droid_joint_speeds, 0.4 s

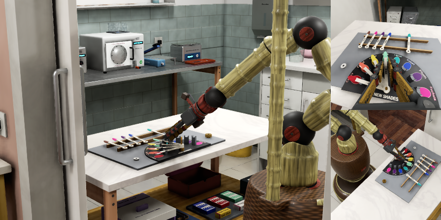R joints -23 -47 73 106 72 -5 112, 513 181 70, 72 22 -65, 29 -96 0, 16. Torso joints 32. Camera -992 1401 648, 76 -61 -24, -63 -78 -1

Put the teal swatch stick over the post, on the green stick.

[0.17, 0.50, -0.34, -0.16, 0.11, -0.07, -0.05, 0.83, 0.000]
